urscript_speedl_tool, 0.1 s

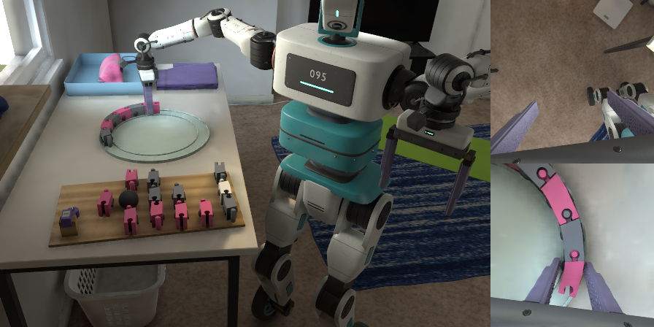R -353 792 1663, 0 100 0, -30 0 95, 46. L 367 546 774, 0 100 0, -78 0 63, 128. Base. Camera 821, 2 53 85, 100 -3 0

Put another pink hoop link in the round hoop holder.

speedl(in_tool([0.000, 0.000, 0.000, 0.00, 0.00, 0.00]), a=5) # right
rq_move(156) # right
speedl(in_tool([0.000, 0.000, 0.000, 0.00, 0.00, 0.00]), a=5) # left
rq_move(0) # left
set_base([0.000, 0.000, 0.00])
